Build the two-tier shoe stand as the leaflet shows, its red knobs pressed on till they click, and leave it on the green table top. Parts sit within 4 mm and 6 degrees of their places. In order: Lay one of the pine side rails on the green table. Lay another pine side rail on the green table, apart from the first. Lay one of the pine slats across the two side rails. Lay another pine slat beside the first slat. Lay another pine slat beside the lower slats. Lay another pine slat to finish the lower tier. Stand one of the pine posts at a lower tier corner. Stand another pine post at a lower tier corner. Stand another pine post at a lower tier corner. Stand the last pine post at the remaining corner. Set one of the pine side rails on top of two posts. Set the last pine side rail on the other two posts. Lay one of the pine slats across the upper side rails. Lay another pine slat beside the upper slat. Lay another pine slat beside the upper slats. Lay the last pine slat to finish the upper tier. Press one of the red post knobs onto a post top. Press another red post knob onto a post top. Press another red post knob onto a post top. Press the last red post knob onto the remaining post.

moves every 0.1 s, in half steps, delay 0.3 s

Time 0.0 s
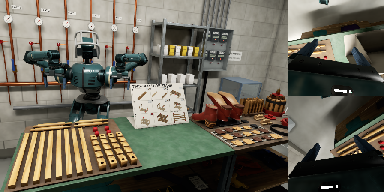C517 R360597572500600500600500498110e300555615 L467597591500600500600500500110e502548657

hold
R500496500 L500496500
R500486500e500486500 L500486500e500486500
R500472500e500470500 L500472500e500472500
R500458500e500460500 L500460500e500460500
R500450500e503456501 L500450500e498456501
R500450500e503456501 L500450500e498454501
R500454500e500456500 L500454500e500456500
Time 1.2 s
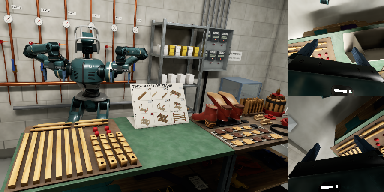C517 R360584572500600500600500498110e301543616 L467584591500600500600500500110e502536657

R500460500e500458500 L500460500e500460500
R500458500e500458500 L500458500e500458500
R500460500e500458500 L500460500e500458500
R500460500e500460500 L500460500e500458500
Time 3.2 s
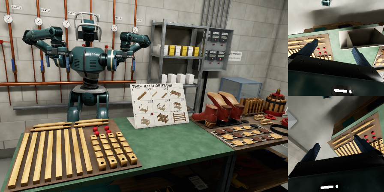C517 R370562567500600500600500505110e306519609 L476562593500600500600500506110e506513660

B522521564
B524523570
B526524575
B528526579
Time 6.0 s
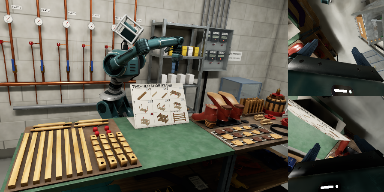C517 R563562606500600500535500594110e503519565 L581562714500600500534500594110e530513768

R470528449500510500460
R458540425500514500460
R451546415500516500460
R450550411500516500460e430530435
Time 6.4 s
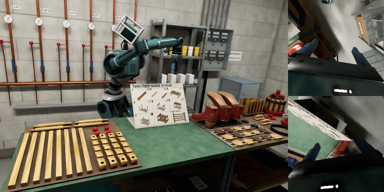C517 R562563603500600500537500593104e502520563 L581562714500600500534500594110e531513768

R450550411500516500460e428530442
R450548411500516500467e428534448
R448550412501516502500e425538453
R447550410501516502500e425538459
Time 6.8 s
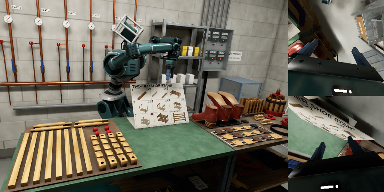C517 R552573586500600500547500588068e489526549 L581562714500600500534500594110e531513768

R449548409500516500500
R450548411498516501500
R450548411498516501500
R450550411500516500500
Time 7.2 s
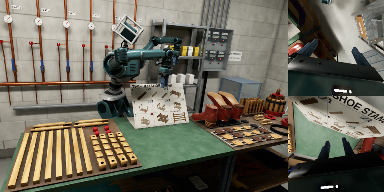C517 R541584567500600501557500582040e474533539 L581562714500600500534500594110e531513768

R450550411500516500500
R450550411500516500500
R450548411500518500500
R449548409498518501500
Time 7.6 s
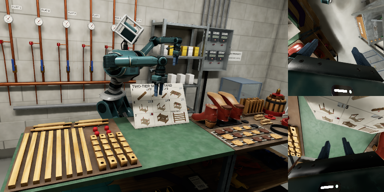C517 R530594548500600501566499575040e459542534 L581562714500600500534500594110e531513768

R450548411498516501500
R450550411500516500500
R450550411500516500500
R449548409500516500500
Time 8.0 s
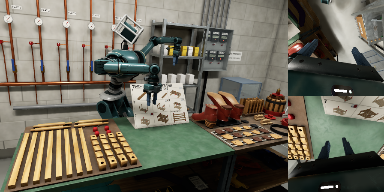C517 R520604530500600500575500566040e446550533 L581562714500600500534500594110e531513768

R450548411498516501500
R450548411498516501500
R450550411498516501500
R450550411500516500500
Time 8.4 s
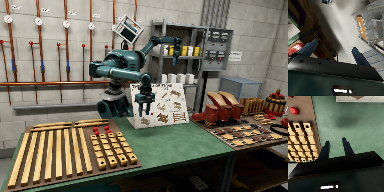C517 R509614511500600501582500557040e438554534 L581562714500600500534500594110e531513768

R450548413500516500500e514498497 Le498500501
R455544420499516498500
R464534430497514499500
R470528449498510501500
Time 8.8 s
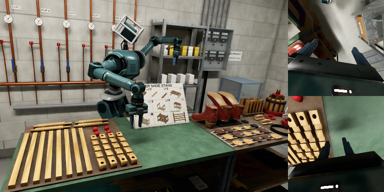C517 R498625493499600501588500547040e437556534 L581562714500600500534500594110e531513768

R482520466
R490510482500502500500
R495504491500502500500
hold
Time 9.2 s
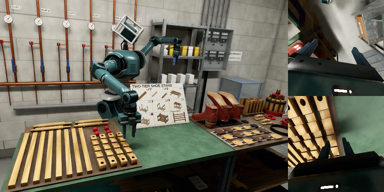C517 R491631480500600500592500540040e442556533 L581562714500600500534500594110e530513768

hold
hold
R492520503500502500500
R484538503501502502500
R484550503501502502500
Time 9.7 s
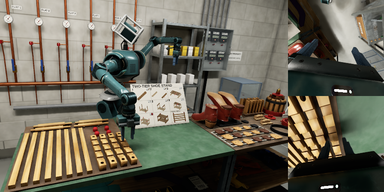C517 R490633478500600500592500539040e444557533 L581562714500600500534500594110e530513768

R494550502
R500544500
R502534499
R500520500
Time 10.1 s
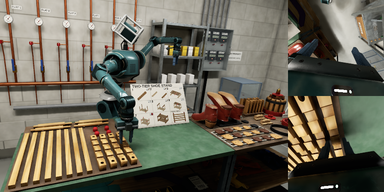C517 R487639478499600501593500538040e444558533 L581562714500600500534500594110e530513768

hold
hold
R500498500500500500460
hold
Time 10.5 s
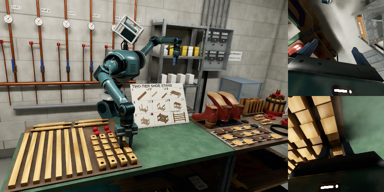C517 R487647478499600501593500538040e447560533 L581562714500600500534500594110e530513768

hold
hold
hold
hold
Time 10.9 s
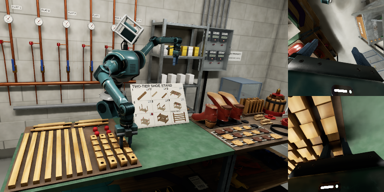C517 R487646478499600501593500538033e447560533 L581562714500600500534500594110e530513768

R500470500
R501440504
R514432523
R526448548
R540486569
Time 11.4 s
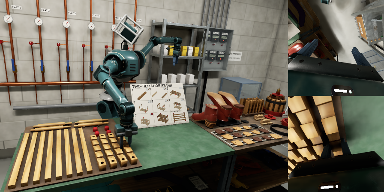C517 R487645478499600501593501538030e446559533 L581562714500600500534500594110e530513768

R545520578
R540540571
R531544555
R520540534
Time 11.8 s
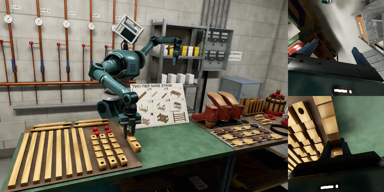C517 R492635487499600500593501537030e439557534 L581562714500600500534500594110e530513768

R509534516
R503522503
R500510500
hold
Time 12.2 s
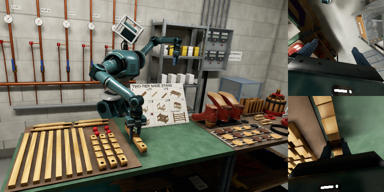C517 R499643499499600500593501537030e440558533 L581562714500600500534500594110e530513768

hold
hold
R502510499
R503518501
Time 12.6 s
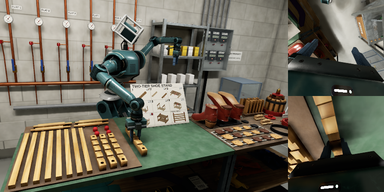C517 R499646499499600501593500537030e442559533 L581562714500600500534500594110e530513768

R503516501
hold
hold
hold
R500500500
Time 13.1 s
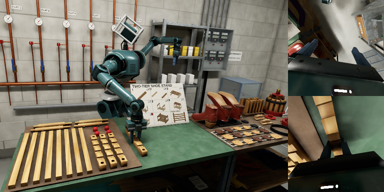C517 R500649499499600500593500538030e443559533 L581562714500600500534500594110e530513768

hold
hold
hold
R500502500500500500512
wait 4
R500500500
R500488500
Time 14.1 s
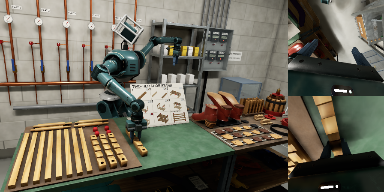C517 R500649499499600501593500537033e443559533 L581562714500600500534500594110e530513768

R497460499
R489434493497500499496
R470424474491500497500
R447436454483500493500
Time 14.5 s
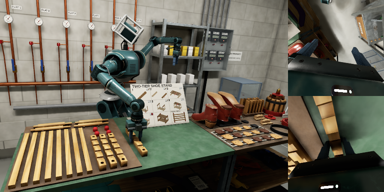C517 R500647499499600501593501538042e443559533 L581562714500600500534500594110e530513768

R426460436476500491500
R417478426471500489500
R413486423471500489500
R414486425471500489500e435516532
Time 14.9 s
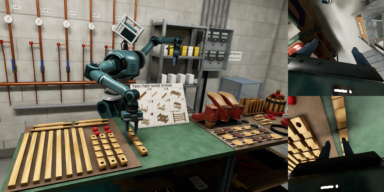C517 R492633493503600492593500538038e432558535 L581562714500600500534500594110e530513768

R423488433473500490500e445520531
R437490445478500490500
R455492460484500495500
R470494474491500497500
